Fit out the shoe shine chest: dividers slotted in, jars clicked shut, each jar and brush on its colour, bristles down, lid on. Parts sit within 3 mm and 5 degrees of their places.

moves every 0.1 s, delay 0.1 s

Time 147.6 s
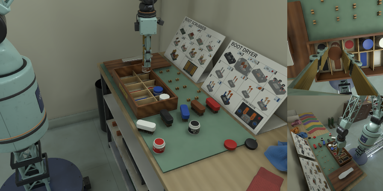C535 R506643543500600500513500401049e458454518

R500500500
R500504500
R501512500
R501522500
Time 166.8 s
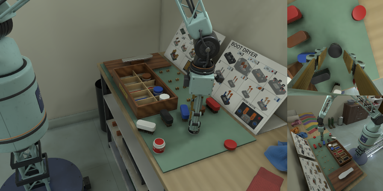C535 R555664445500600500487500401062e491481452

hold
R500500500500500500460
R500500500500500500490
R500500500500500500490
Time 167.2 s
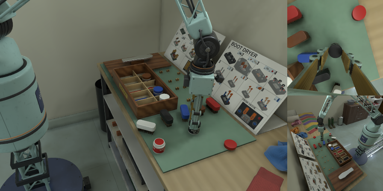C535 R555664445500600500487500401049e491481452

R500500500500500500490
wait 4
R500490501500499500500
R499478502500497500500
R495464509500492500500
R491458519500488500500
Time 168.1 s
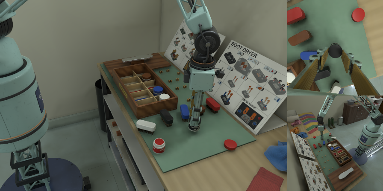C535 R555656447500600500493500400049e487474454

R485463531500486500500
R480473540500485501500
R477485545500485502500
R476492548500485502500
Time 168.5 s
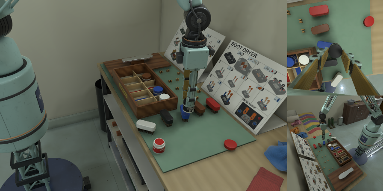C535 R546643463501600499515499401049e478462465

R476497549501485501500
R476499549501486501500
R476500548501486502500
R476501549501485502500
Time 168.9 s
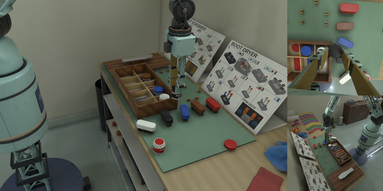C535 R536642484501600498537498407049e473457479

R476501549502485501500
R475500549502485501500
R475499548501485501500
R476500549501486501500
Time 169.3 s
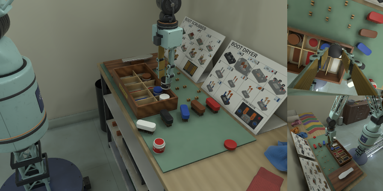C535 R525642505501600499557498418049e468454493

R476500549501485501500
R476501549501485501500
R476501549501485502500
R476501549502486501500
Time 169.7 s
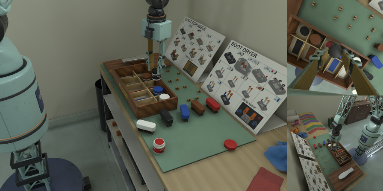C535 R514642526501600498574498433049e462453508

R476500549502486501500
R475500549502485501500
R476500548501485501500
R478500545501486501500
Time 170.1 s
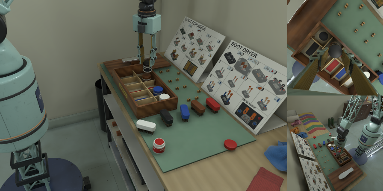C535 R503642547501600498587498451049e455453522

R483500536502490501500
R489501524502493501500
R494500512
R498500504
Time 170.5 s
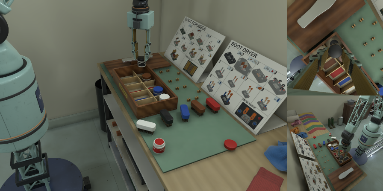C535 R498642559501600499592499462049e451453530

hold
hold
hold
R501508500
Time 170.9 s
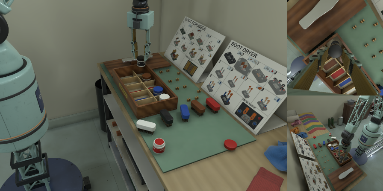C535 R498642559500600500592500462049e451453529

R501518501
R501530501
R500536500
R500532500
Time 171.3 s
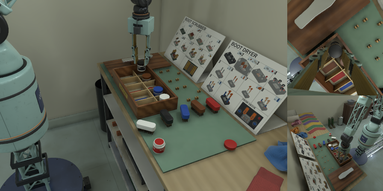C535 R498654559500600499592500462049e458462534

R499522500
R499513500
R500509500
hold
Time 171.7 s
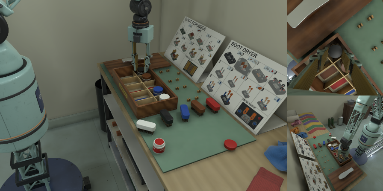C535 R498662559500600500592499462049e462467536

hold
hold
R500501500500500500510
R500500500500500500507
hold
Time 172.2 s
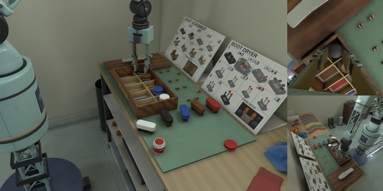C535 R498662559500600500592499462052e462467536

hold
hold
hold
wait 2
R500490500
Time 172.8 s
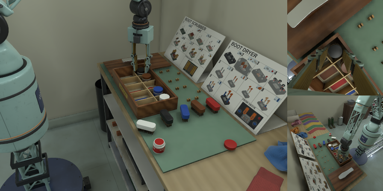C535 R498662559500600500592499462056e462467536

R501479499
R503466495500501500500
R508463488500503501500
R517474474500504501500
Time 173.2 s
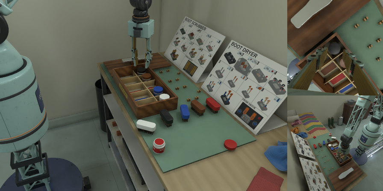C535 R499649557501600500592499460056e456458530

R526491462499505501500
R530501457499506501500
R530500456500506500500
R530500455500506499500
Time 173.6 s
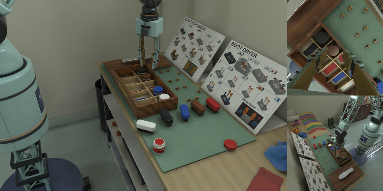C535 R511646539499600500588501452056e463457516

R531501455499506499500
R530501456498506499500
R529500456498506499500
R530500456499506499500
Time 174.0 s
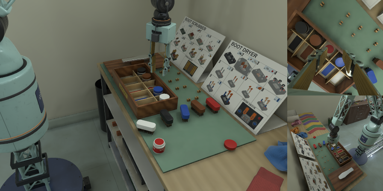C535 R525646520499600501583501445056e470459502

R530501456499505499500
R529501456499505499500
R530500457498506499500
R530500456498506499500
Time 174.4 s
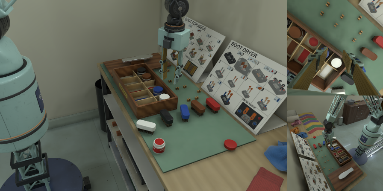C535 R538646501499600501578501438056e476462489

R530501457499506499500
R530500456499506499500
R530500456498505498500
R529501456498505498500
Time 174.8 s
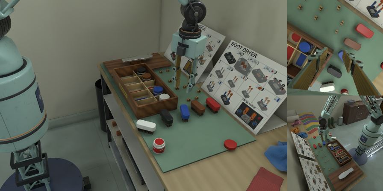C535 R551646482499600501573501431056e482467476

R529501456499506499500
R530500456499506499500
R530500457499506499500
R530501457499506498500
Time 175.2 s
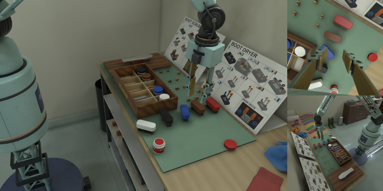C535 R564646463499600501566502425056e487473464

R529502456499506498500
R529503457498505499500
R530504457498505499500
R530508457499506498500
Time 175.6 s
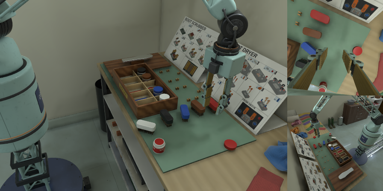C535 R577647444498600501560501420056e492482452

R529511457499506498500
R527517461499505498500
R524522467499505498500
R516524477499504498500
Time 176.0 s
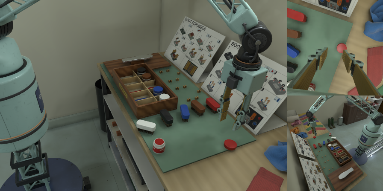C535 R589654426498600501553502415056e499496442

R508521489498503498500
R503512498
hold
hold
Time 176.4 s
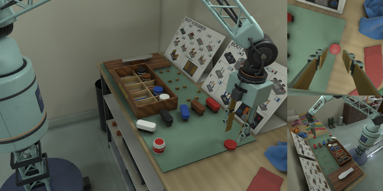C535 R591660423499600500550500414056e501501440

hold
R500508500500500500509
R499516500
R500525501
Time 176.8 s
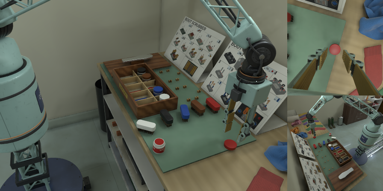C535 R591663423500600500550500414060e502503440

R500527501
R500525500
R500517500
R500508500
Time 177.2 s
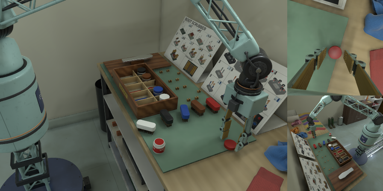C535 R591673424499600500550500414065e505510440

hold
hold
hold
hold
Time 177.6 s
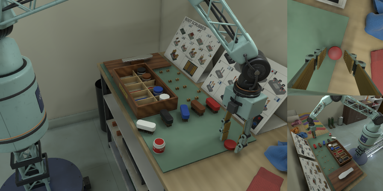C535 R591674424500600500550500414065e505510440

R500500500500500500460
R500500500500500500460
R500500500500500500460
R500500500500500500460
R500500500500500500490
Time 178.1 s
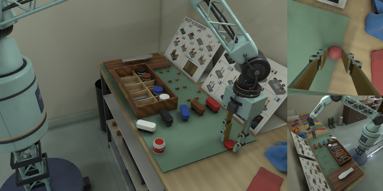C535 R591674424500600500550500414049e505510440

R500500500500500500490
R500500500500500500490
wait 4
R499490500
R497479500
R485470499
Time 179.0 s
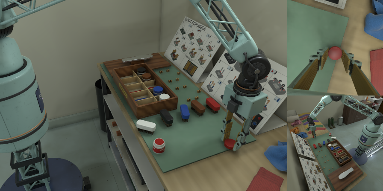C535 R590669424500600500550499414048e503506440

R471470499
R459473498
R452480498
R449489498
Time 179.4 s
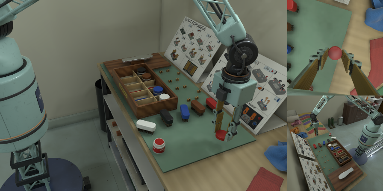C535 R574658423502600499550498414048e493487439

R448492498
R448494498
R448496498
R447498498
